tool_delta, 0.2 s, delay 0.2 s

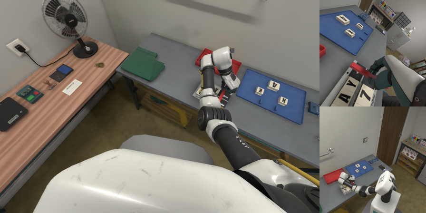R 378 585 400, 1 100 1, 82 0 -58, 9, tips 15 35 124, 24 59 125, 7 60 125, -10 42 56, -22 42 51. Base. Head 10 62. Camera 683, -1 90 44, 100 1 0

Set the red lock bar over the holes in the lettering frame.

R499499522500500500491t502517494i498490496m499491496r500500500l501499501
